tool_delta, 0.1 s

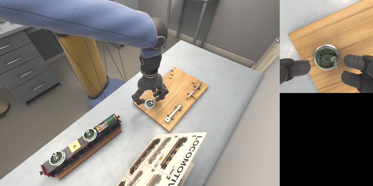R 30 579 405, 1 100 0, 94 -1 34, 49, tips 0 -36 159, 15 35 161, -15 35 161. Camera 633, -3 79 61, 100 3 0

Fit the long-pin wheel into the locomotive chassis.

R501500519500500498501t500500500i500500500m500501500
